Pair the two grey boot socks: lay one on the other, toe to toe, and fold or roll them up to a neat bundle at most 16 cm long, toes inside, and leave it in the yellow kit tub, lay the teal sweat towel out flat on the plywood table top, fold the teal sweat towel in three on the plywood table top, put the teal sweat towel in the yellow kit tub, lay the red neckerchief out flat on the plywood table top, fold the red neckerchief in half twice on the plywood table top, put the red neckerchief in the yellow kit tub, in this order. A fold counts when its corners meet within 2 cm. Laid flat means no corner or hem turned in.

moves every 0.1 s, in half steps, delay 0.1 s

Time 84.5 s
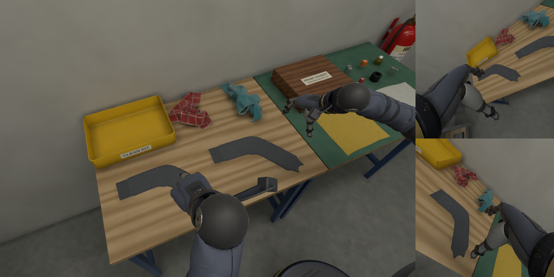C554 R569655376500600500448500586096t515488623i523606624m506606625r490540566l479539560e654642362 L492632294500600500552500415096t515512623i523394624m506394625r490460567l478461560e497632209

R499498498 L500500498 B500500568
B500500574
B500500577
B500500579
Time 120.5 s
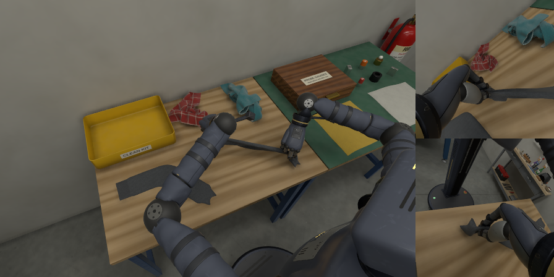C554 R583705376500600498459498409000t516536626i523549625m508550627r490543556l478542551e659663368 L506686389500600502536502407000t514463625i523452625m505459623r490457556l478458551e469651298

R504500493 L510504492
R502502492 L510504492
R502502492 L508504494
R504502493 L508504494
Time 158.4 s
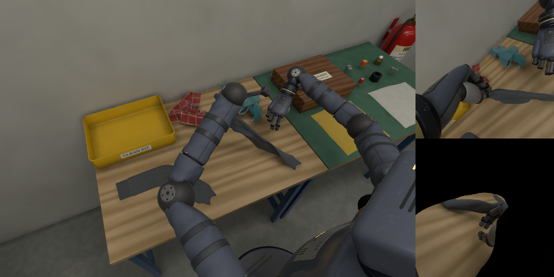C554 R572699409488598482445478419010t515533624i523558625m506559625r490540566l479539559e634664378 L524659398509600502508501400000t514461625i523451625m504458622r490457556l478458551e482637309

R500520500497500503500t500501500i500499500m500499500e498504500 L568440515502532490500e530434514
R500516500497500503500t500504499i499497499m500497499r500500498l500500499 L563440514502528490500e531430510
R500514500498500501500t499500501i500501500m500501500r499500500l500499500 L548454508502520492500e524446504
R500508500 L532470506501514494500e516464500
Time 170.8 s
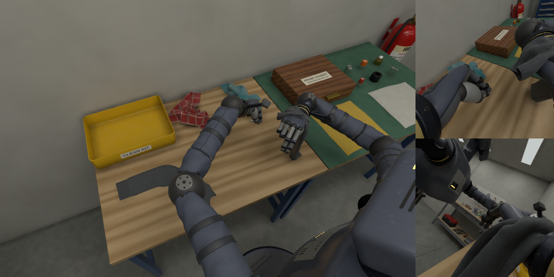C554 R566670362456560434467420450010t515535624i523559625m506559625r490540566l478539560e655676364 L549679402542590492474503403000t514458624i523453625m504457623r490457556l478458551e486640311

R500488498 L500492498t501490496i499502499r500501502
R500488500 L500492500t500494498i499500500m500498501r500499500l500499500
R500488500 L500492500t500498499i500498500m500496502r500500501l500500501
R500488500 L500492500t500497499m500497502r500501503l501501502
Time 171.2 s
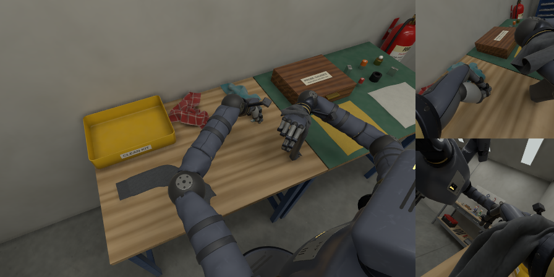C554 R566668362455560434467420450010t515535624i523559625m506559625r490540566l478539560e655675365 L549678402542591492474503403000t515459624i523452625m506453623r490457557l478458552e485639311

R500488500 L500492498i501499500l501502503
R500488500 L500492498t500496498
R499488498 L500492500m500498501l500500501
R499488498 L500492500t499497499i501498500r500500501
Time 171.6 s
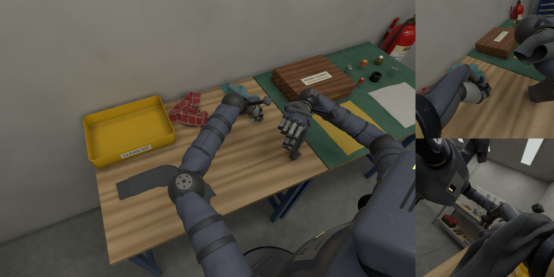C554 R566665362455560434467420450010t515535624i523559625m506559625r490540566l478539560e654675365 L549676402542591492474503404000t515459624i524452625m506452624r490459561l479460555e485638311

R500488500e496504501 L500492498t499496499
R500488500e494506500 L500490498r499500500
R500488500e496504501 L500488500r500500499
R500488500e496502501 L500488500t500497499
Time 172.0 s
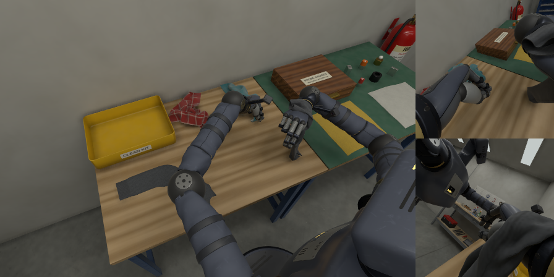C554 R566663362455560434467420450010t515535624i523559625m506559625r490540566l478539560e654675365 L549674402542590492474503403000t515459624i524452625m506452624r490459561l479460555e485637311

R500488500 L500490498
R500488500 L500490498
R500488500 L500490500r500500501
R500488498 L500490500
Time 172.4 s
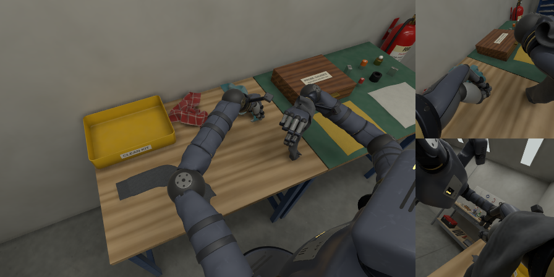C554 R566660362456560434467420450010t515535624i523559625m506559625r490540566l478539560e653675366 L549672401542591492474503403000t515460624i524452625m506452624r490459561l479460555e485636311

R500488498 L502490499
R500488500 L502490499t499497498i501497500
R500488500 L500490500
R500488500e494506500 L500490500r500500499
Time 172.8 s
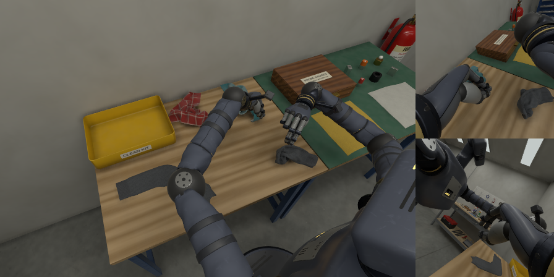C554 R566658362456560434467420450010t515535624i523559625m506559625r490540566l478539560e653674366 L550670401542590492474503403000t515460624i524452625m506452624r490459561l479460555e486635311

R500488500e492508500 L500490498
R498488500e494506500 L500490498
R499488498e496502501 L500488500
R500488498e496502501 L500490500
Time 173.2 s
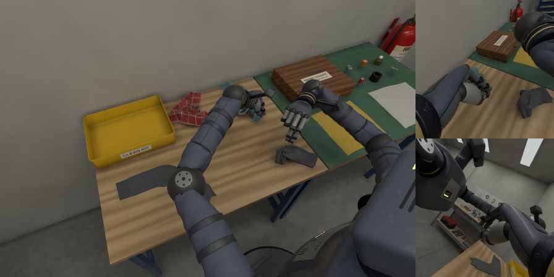C554 R566655362455560434467420450010t515535624i523559625m506559625r490540566l478539560e651676367 L550668401542590492474503403000t514460623i524452625m506451624r490459561l479460555e486634311

R500488500e496502501 L500490498
R500488500e495500503 L500490498
R500488500 L500488500
R500488500 L500490500
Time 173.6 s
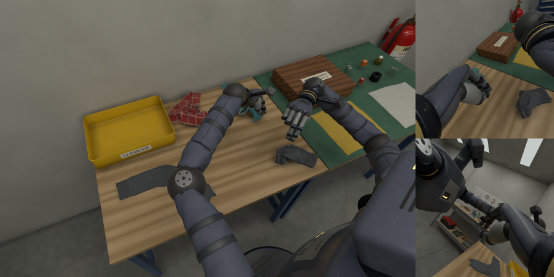C554 R566653362456560434466420450010t515535624i523559625m506559625r490540566l478539560e650675367 L550666401542591492474503403000t514460623i524452625m506451624r490459561l479460555e486632311

R500488500 L500490500
R500488500 L500490498
R500488498 L500488498i500498500
R499490498 L500490498
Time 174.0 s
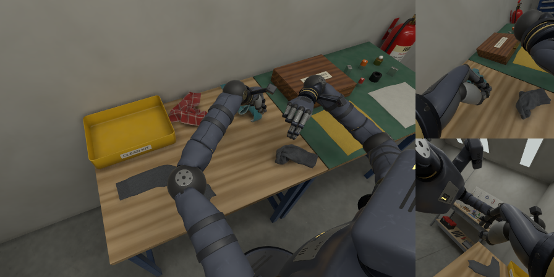C554 R566650362456560434467420450010t515535624i523559625m506559625r490540566l478539560e650675368 L550664401542590492474503404000t514460623i524452625m506451624r490459561l479460555e486631311

L500494500
R500498500
Li501497500
hold
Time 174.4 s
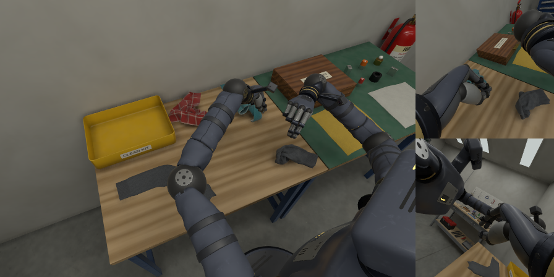C554 R566649362456560434467420450010t515535624i523559625m506559625r490540566l478539560e650675368 L550663401542590492474503403000t514460623i523453625m506451624r490459561l479460555e486631311

B500500498
B500500486
B500500467
R504500501 L506500500m500500501 B500500452
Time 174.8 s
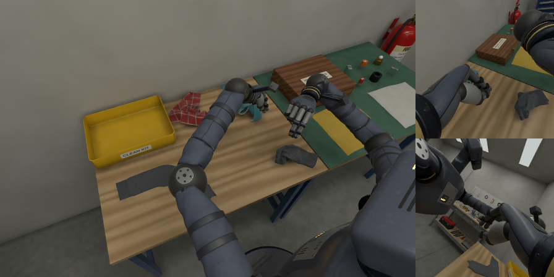C554 R570649362453560436464420451010t515535624i523559625m506559625r490540566l478539560e654675365 L556663402542590490470504405000t514460623i523453625m506451624r490459561l479460555e488631315

Lm500501500 B500500447
Lm500501500 B500500454
B500500470
hold
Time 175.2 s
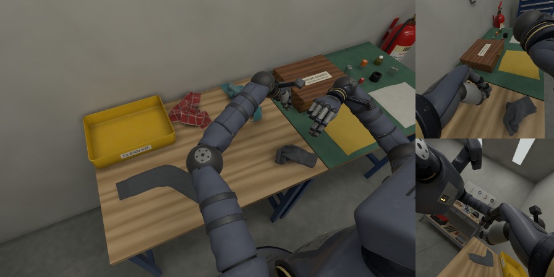C554 R586649363444560442459420457010t515535624i523559625m506559625r490540566l478539560e668674354 L577663404539591485457503410000t514460623i523453625m506452625r490459561l479460555e497631327

R492500498 L490500499
L494500500
Lt500496499
hold
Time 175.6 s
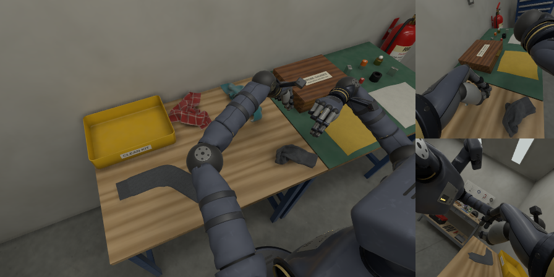C554 R584649363445560442458420457010t515535624i523559625m506559625r490540566l478539560e668675354 L576663404540590485458503409000t514460623i523453625m506452625r490459561l479460555e497631327

hold
hold
R497502514503498497500 L489502493501498502500i502495501m500499500
R494504532505498495500 L479504484504494507500t500506502i503487504m501490503r500500501
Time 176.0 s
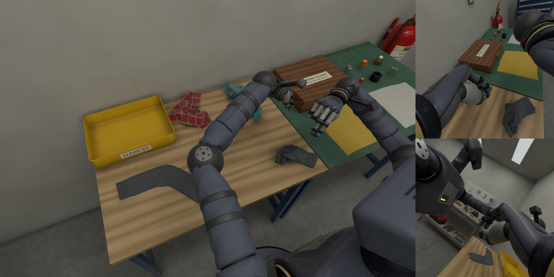C554 R585649364445561443458421456010t515535624i523559625m506559625r490540566l478539560e667674355 L575663404539591485458503409000t514460624i524452625m506451625r490459561l479460555e496631327

R490504557511496490500 L463508474507490514500t500526504i505468505m501469505r500500502l500500502
R485506577514494487500 L451512465508488518500t499547500i504454501m500451501r500502503
R482508588516494486500 L442512460507486520500t501541498i499462498r500502503
R482510595518494484500 L439514458509484523500t501527496i498473496r500500502l500500502e447456466
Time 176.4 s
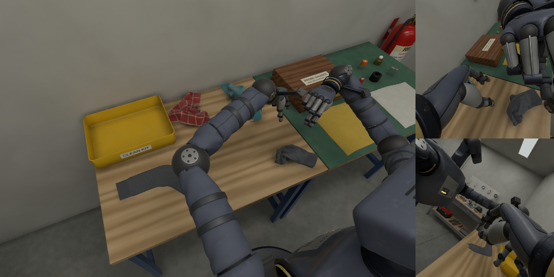C554 R582651379453570446454429447010t515535624i523559625m506559625r490540566l478539560e655670365 L565666397529596493466504406077t514500626i527411629m506406628r490461564l478460557e485625321

R482512595521492483500 L445516455509486523500i497484496m500490498r500500502e455454466
R479516590521492483500e426430547 L456518454507488522500t500504499e466464473
R473524580523494481500e443418537 L478524455506490518500t500501500r500500501l500501501e480478482
R468534568526498480500e456416528 L504530453503492511500t500499500i499497499l501501501e494488492
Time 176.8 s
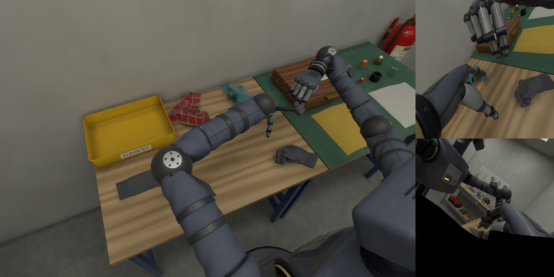C554 R578656398465582455449443436010t515535624i523559625m506559625r490540566l478539560e639656374 L556670388514599502475505403096t515511623i524399626m506396626r490461566l478460559e477618315

R465546557528500480500e454436519 L533536453e509498504
R463554548528500478500 L552540451
R462554542528500480500 L563544456500500502500
R464546536525500484500 L567542463
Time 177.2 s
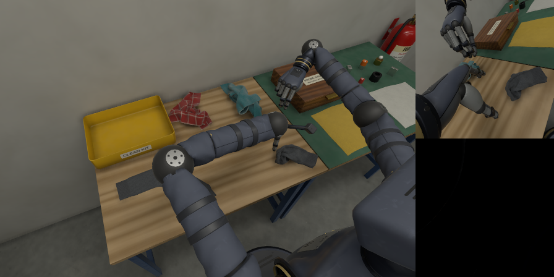C554 R570666410478593471443464426010t515535624i523559625m506559625r490540566l478539560e628646378 L565678378512599502476505403096t515510623i523398625m506396626r490460566l479461560e481619318

R475532525518502488500 L575540480
R488518514510500492500 L584538495e569522536
R497508505 L589536506e574536535
L589536514e572570533
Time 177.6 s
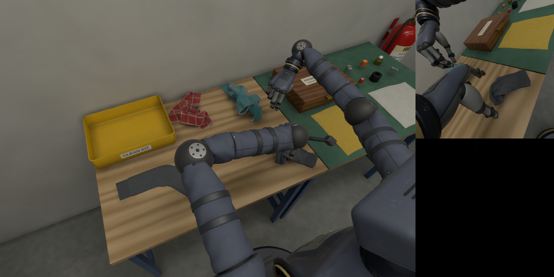C554 R567671414484597479441474424010t515535624i523559625m506559625r490540566l478539560e622644378 L582686376511599502476505403096t515510623i523398625m506396626r490460566l479461560e495625326

L581540521e571600528
L570542524e568602517
L550536521e550580507
L531526516e533550500
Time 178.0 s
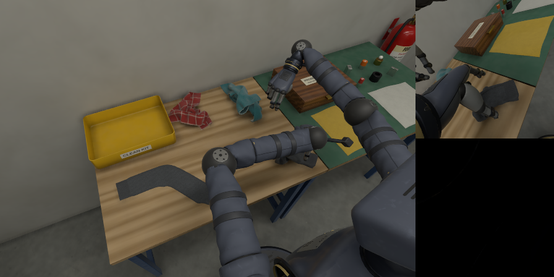C554 R567671414484597480441474424010t515535624i523559625m506559625r490540566l478539560e622644378 L597695381511599501476504403096t515510623i523398625m506396626r490460566l479461560e509644330

L513514507e515520500
hold
hold
hold
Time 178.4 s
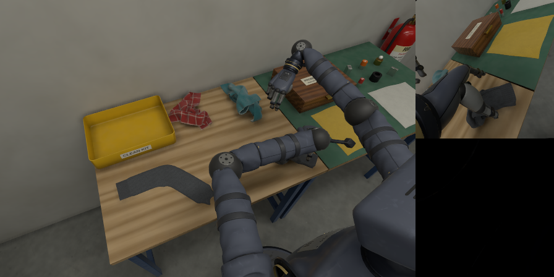C554 R567672414484597480441474424010t515535624i523559625m506559625r490540566l478539560e623644378 L599697382511599502476505403096t515510623i523398625m506396626r490460566l479461560e511646330

L500508500
L500520500e501528496
L500536500e502548492
L500548500e502550490
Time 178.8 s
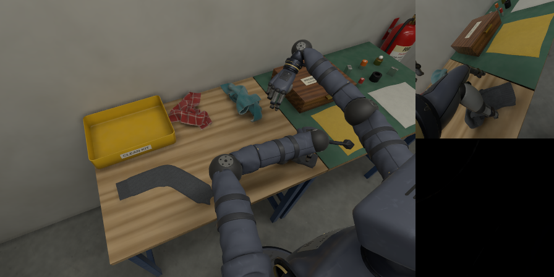C554 R567671414484597480441474424010t515535624i523559625m506559625r490540566l478539560e623644378 L599701382511599502476505403096t515510623i523398625m506396626r490460566l479461560e511652329

L500552500e503550488
L500548500e503552486
L500542500
L498536500
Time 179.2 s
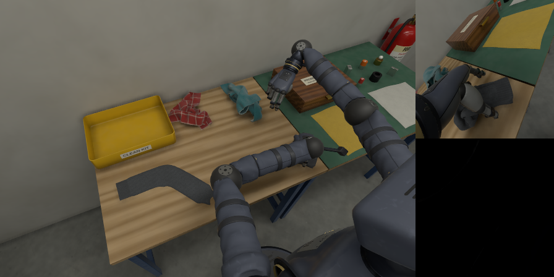C554 R567671414484597480441474424010t515535624i523559625m506559625r490540566l478539560e623644378 L599711382511599502476505403096t515510623i523398625m506396626r490460566l479461560e512662326

L500526498
L500518500e502522492
hold
L498502500
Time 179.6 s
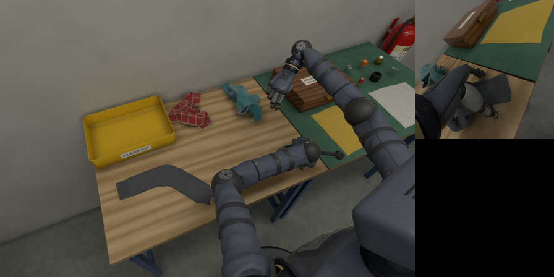C554 R567671414484597480441474424010t515535624i523559625m506559625r490540566l478539560e623644378 L599715382511599502476505403096t515510623i523398625m506396626r490460566l479461560e513665325

hold
Lt500492501i500503500m500504500
L500500500i500503500
Lt500493501m500504500
Lt500495500m500504499
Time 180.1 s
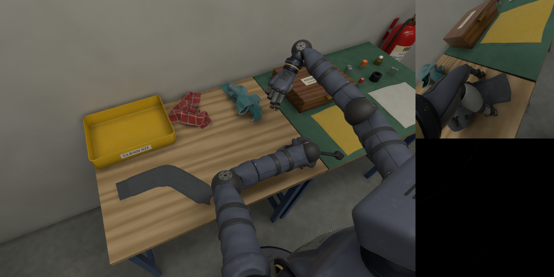C554 R567671414484597480441474424010t515535624i523559625m506559625r490540566l478539560e623644378 L599715382511599502476505403086t515503624i523404627m506399626r490460566l479461560e512665325

Lt500496500i501496498m500504500
Lt500496500i501494498m500505500
Lt500495500i501491498m500505500
Lm500505500
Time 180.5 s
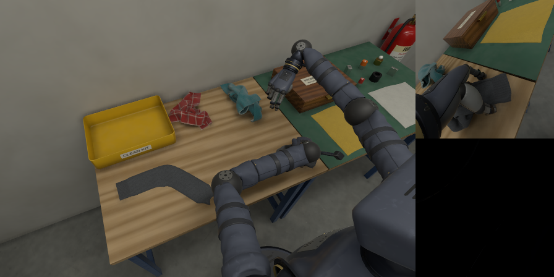C554 R567671414484597480441474424010t515535624i523559625m506559625r490540566l478539560e623644378 L599715382511599502476505403078t515498624i524402627m506406625r490460566l479461560e512665325

Lt500496500i500494498m500505500
Lt500496500m500505500
Lt500496500m500505500
Lt500496500m500505500
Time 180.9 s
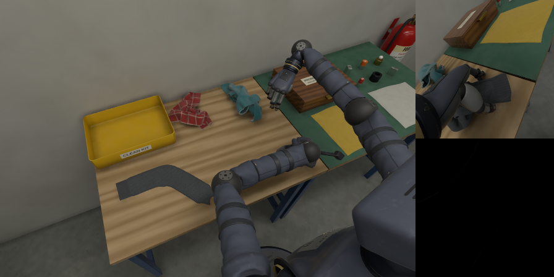C554 R567671414484597480441474424010t515535624i523559625m506559625r490540566l478539560e623644378 L599715382511599502476505403072t515493624i523400626m506412625r490460566l479461560e513665325

Lt500496500m500505500
Lt500496500m500505500
Lt500496500m500505500
Lt500496500m500505500
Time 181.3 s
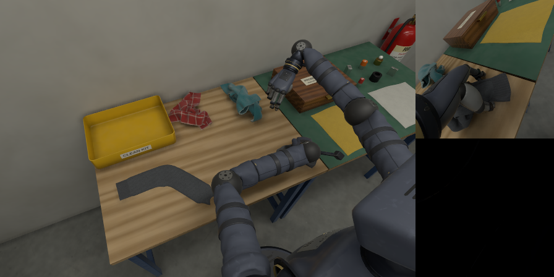C554 R567671414484597480441474424010t515535624i523559625m506559625r490540566l478539560e623644378 L599715382511599502476505403065t515489624i523400626m506418625r490460566l479461560e513665325

Lm500505500
Lt500497500m500505500
Lt500497500m500505500
Lt500497500m500505500
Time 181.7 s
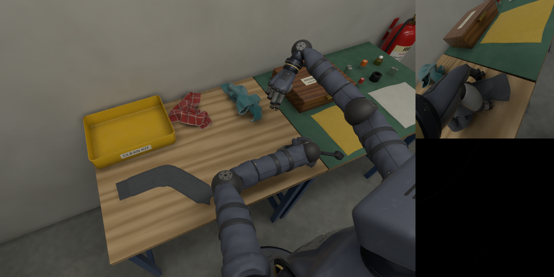C554 R567671414484597480441474424010t515535624i523559625m506559625r490540566l478539560e623644378 L599715382511599502476505403058t515485624i523400626m506425625r490460566l479461560e513665325

Lt500497500m501505500
Lt500497500m501505500
Lt500497500m500505500
Lt500497500m500505500
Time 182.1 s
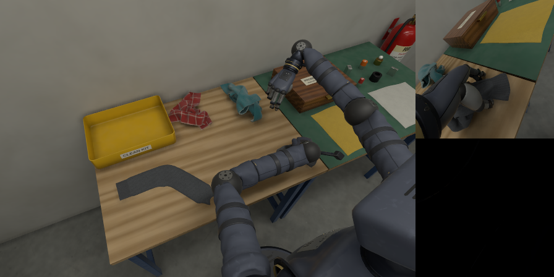C554 R567671414484597480441474424010t515535624i523559625m506559625r490540566l478539560e623644378 L599715382511599502476505403052t515482624i523400626m507431625r490460566l479461560e513665325

Lt500497500m500505500
Lt500497500m500505500
Lt500497500m500505500
Lt500497500m500505500
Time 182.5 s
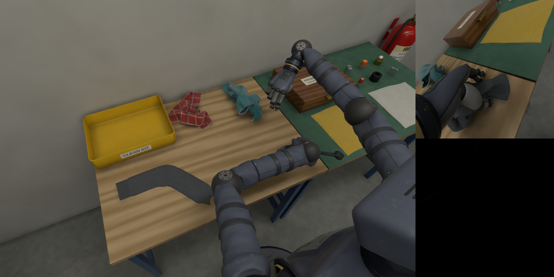C554 R567671414484597480441474424010t515535624i523559625m506559625r490540566l478539560e623644378 L599715382511599502476505403045t515479624i523400626m506437626r490460566l479461560e512665325

Lt500497500m500506500
Lt500497500m500506500
Lt500497500m500506500
Lt500496500m500506500
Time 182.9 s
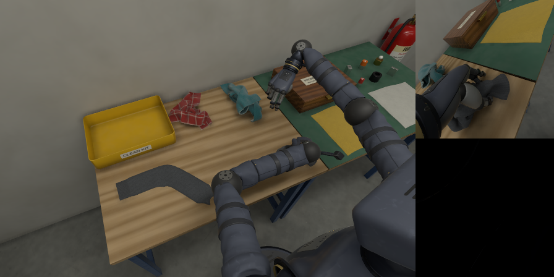C554 R567671414484597480441474424010t515535624i523559625m506559625r490540566l478539560e623644378 L599715382511599502476505403038t515476625i523400626m506445626r490460566l479461560e512665325

Lm500506500
Lt500496500m500506500
Lt500496500m500505500
Lt500496500m500504499
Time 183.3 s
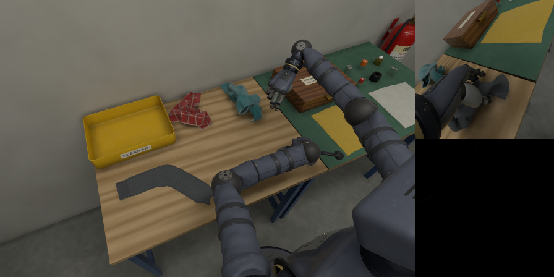C554 R567671414484597480441474424010t515535624i523559625m506559625r490540566l478539560e623644378 L599715382511599502476505403031t515471625i523400626m507451626r490460566l479461560e512665325

Lt500496500
Lt500496500
Lt500495500
Lt500495500
Lt500494500
Lt500493499
Lt500492499
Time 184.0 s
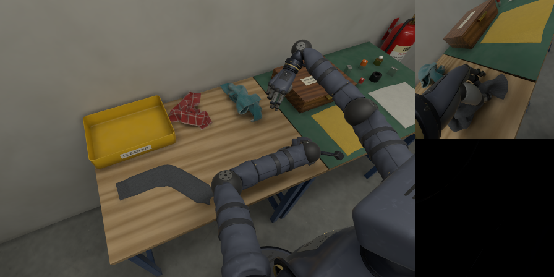C554 R567671414484597480441474424010t515535624i523559625m506559625r490540566l478539560e623644378 L599715382511599502476505403026t515466626i523400626m507451626r490460566l479461560e512665325

Lt500493497i500498499m499504498
Lt501487496i500502501m499507497r500499498l500500498
Lt501483494i500504501m498509495r500500497
Lt500489497i501500500m499507497r500500497l501500497
Lt500488496m499507496r500500497
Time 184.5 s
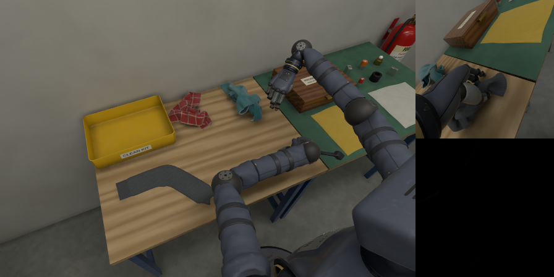C554 R567671414484597480441474424010t515535624i523559625m506559625r490540566l478539560e623644378 L599715382511599502476505403020t517462624i523403627m506451626r490460564l479461558e513665325

Li500499500m500508496r500500497l501500498
Lt499488496i499501501r500500497l500500498
Lr500500497l500500498
Lt498487495i500502500m497510495r500500497l500500498
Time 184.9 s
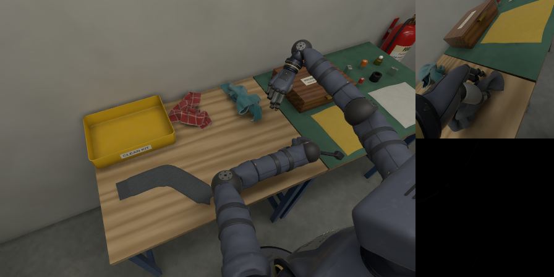C554 R567671414484597480441474424010t515535624i523559625m506559625r490540566l478539560e623644378 L599715382511599502476505403019t518462624i523403627m508451627r491460560l479461555e512665325

Lt498485494i500502500l500499498
Lr499499498l500499498
hold
Lm501508495l500499499
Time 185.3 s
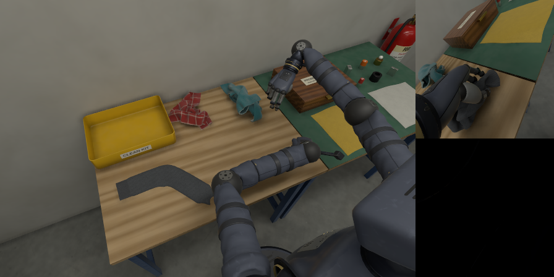C554 R567671414484597480441474424010t515535624i523559625m506559625r490540566l478539560e623644378 L599715382511599502476505403009t519454621i523406627m504453626r490460557l479460552e513665325

Lr500498499l500499499
hold
Ll500499499
Lr500499499
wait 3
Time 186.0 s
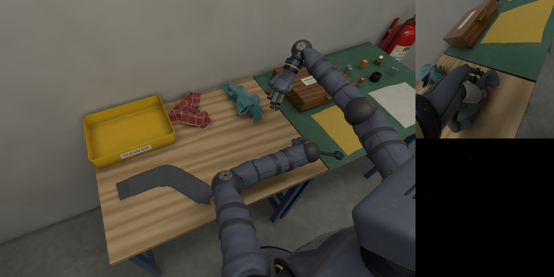C554 R567671414484597480441474424010t515535624i523559625m506559625r490540566l478539560e623644378 L599715382511599502476505403009t520453621i523406627m505453626r490457556l478458551e512665325

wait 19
L497484497
L493466496
L483440494
L474420489
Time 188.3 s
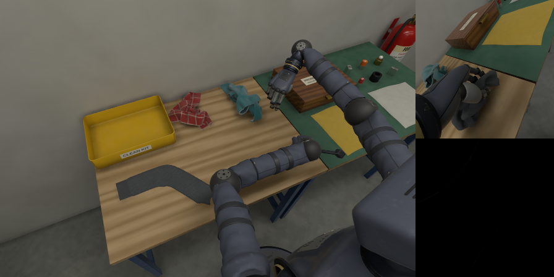C554 R567671414484597480441474424010t515535624i523559625m506559625r490540566l478539560e623644378 L597708381511599502476505403009t520453621i523406627m505453626r490457556l478458551e510663326

L462410488t496495498i500499500e457448508
L452410486t497494497e445426507
L441414487e438420501
L435416490i500501500e432416491
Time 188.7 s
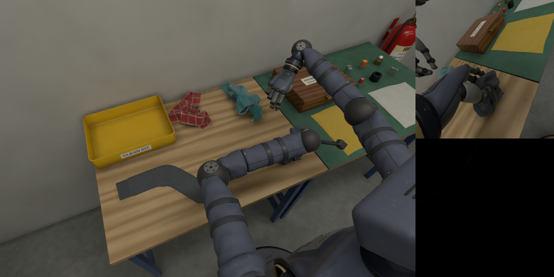C554 R567671414484597480441474424010t515535624i523559625m506559625r490540566l478539560e623644378 L587690379511599503476506403009t520453621i523405627m505453625r490457556l478458551e499649327

L430420499t496494498e437424486
R500500500 L428426506
L428432515t496496499i500499500m500507496
L432436522t496501501i500496500m500505498
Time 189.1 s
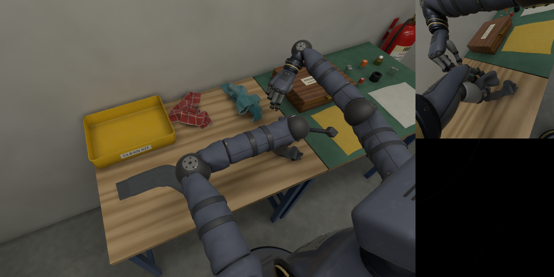C554 R567671414484597480441474424010t515535624i523559625m506559625r490540566l478539560e622644378 L572673380511599503476505403009t520453622i523405627m505453625r490457556l478458551e486637323

L448454518t495502501i500495500m501504498
L466472512r500500501l500501501
L482486506
hold
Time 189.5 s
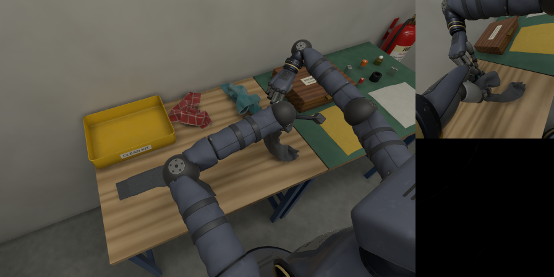C554 R567671414484597480441474424010t515535624i523559625m506559625r490540566l478539560e622644378 L564666382511599502476505403012t522455622i523402627m507453626r490457556l478459551e481634320

hold
hold
hold
hold
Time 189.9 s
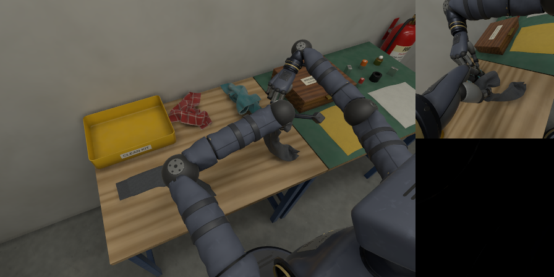C554 R567671414484597480441474424010t515535624i523559625m506559625r490540566l478539560e622644378 L564666382511599502476505403012t522455622i523402627m507453626r490457557l478459552e481634320

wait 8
Lt494499499m499505497
hold
Ll501499500
Li500499500
hold
Lr499500499
hold
hold
L495492503
L490482506
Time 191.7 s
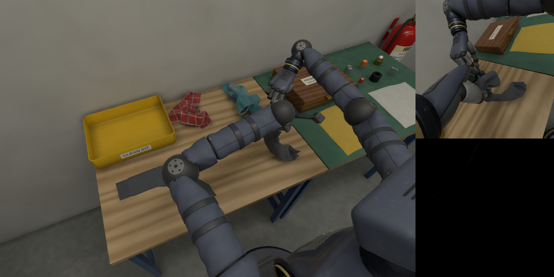C554 R567671414484597480441474424010t515535624i523559625m506559625r490540566l478539560e622644378 L563666383511599502476505403013t522455622i523401627m507453626r489457556l478458551e481634320

L485468511
L478456515
L475450518e495468495
L473448518
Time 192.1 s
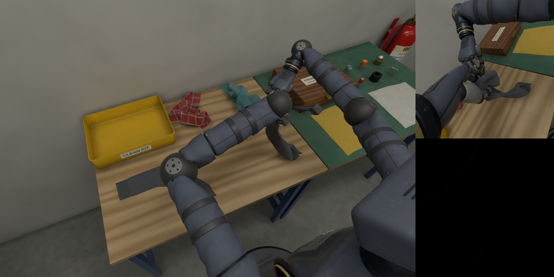C554 R567671414484597480441474424010t515535624i523559625m506559625r490540566l478539560e622644378 L559658386511599502476505403013t522455622i523401627m507453626r489457556l478458551e480629319

L473448516
L475450516
L480462513
L487474509
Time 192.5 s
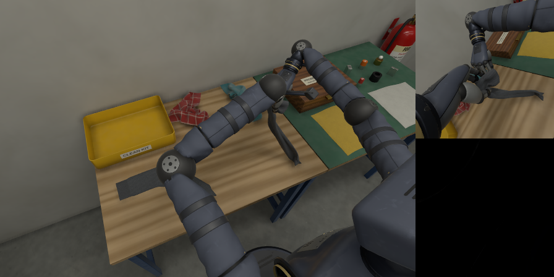C554 R567672414484597480441474424010t515535624i523559625m506559625r490540566l478539560e622644378 L554648389511599502476505403013t522455622i523401627m507453626r489457556l478458551e480625318

L493486502t495496499i500501501m499506497
Lt495494498i500503501m499507496
L498496500t495493497m498508495l500500499
Lt495491496i500503500
